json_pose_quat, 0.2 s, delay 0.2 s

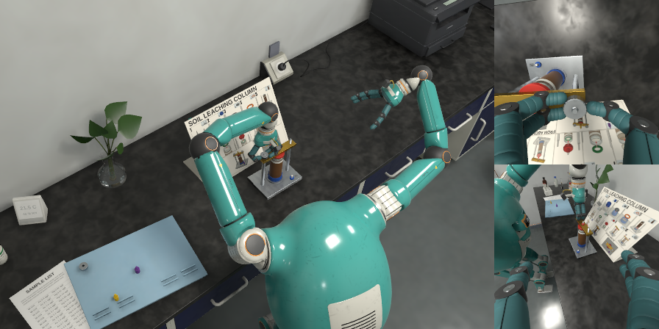R 417 -379 1145, 9 83 -55, 100 -8 4, 126, tips 0 -75 146, 12 74 147, -12 74 147. L 469 -5 1003, 1 1 -100, -12 99 0, 24, tips 0 21 129, 12 -20 130, -12 -20 131. Base. Camera -676 599 2467, 59 -28 -76, -40 -92 2
{"right": {"position": [0.417, -0.379, 1.145], "rotation": [0.310, -0.641, -0.601, -0.361], "gripper": 0.126, "thumb": [0.000, -0.075, 0.146], "index": [0.012, 0.074, 0.147], "middle": [-0.012, 0.074, 0.147]}, "left": {"position": [0.469, -0.005, 1.003], "rotation": [0.006, -0.062, 0.998, 0.002], "gripper": 0.024, "thumb": [0.000, 0.021, 0.129], "index": [0.012, -0.020, 0.130], "middle": [-0.012, -0.020, 0.131]}, "base": [0.000, 0.000, 0.000]}

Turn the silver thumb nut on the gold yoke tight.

{"left": {"position": [0.470, -0.006, 1.002], "rotation": [0.007, 0.149, 0.989, 0.001], "gripper": 0.020, "thumb": [0.000, 0.018, 0.127], "index": [0.012, -0.017, 0.129], "middle": [-0.012, -0.016, 0.129]}}
